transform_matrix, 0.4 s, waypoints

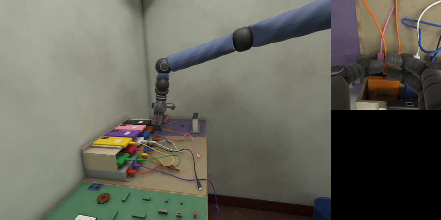R 990 -261 871, 14 4 -99, -29 96 0, 2, tips 0 -14 159, 15 8 161, -15 13 161. Base. Camera 496 499 1200, 49 -84 -23, -87 -49 -5
matrix: -0.948 -0.288 0.137 0.990 -0.286 0.957 0.037 -0.261 -0.141 -0.004 -0.990 0.871; gripper: 0.002; thumb: 0.000 -0.014 0.159; index: 0.015 0.008 0.161; middle: -0.015 0.013 0.161
base: 0.000 0.000 0.000

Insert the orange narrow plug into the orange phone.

matrix: -0.949 -0.282 0.137 1.006 -0.281 0.959 0.026 -0.256 -0.139 -0.014 -0.990 0.870; gripper: 0.000; thumb: 0.000 0.002 0.149; index: 0.015 -0.006 0.152; middle: -0.015 0.000 0.154
base: 0.000 0.000 -0.001
